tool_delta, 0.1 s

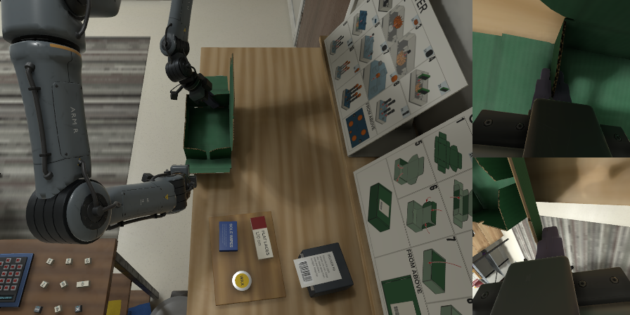R -149 973 500, -2 82 57, 2 57 -82, 0. L -68 1029 844, 54 84 1, 3 0 -100, 7. Base. Camera 1831, 1 86 51, 100 -1 0

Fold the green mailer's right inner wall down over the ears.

R508471497502500500515 L496499505500501500494 B500500500
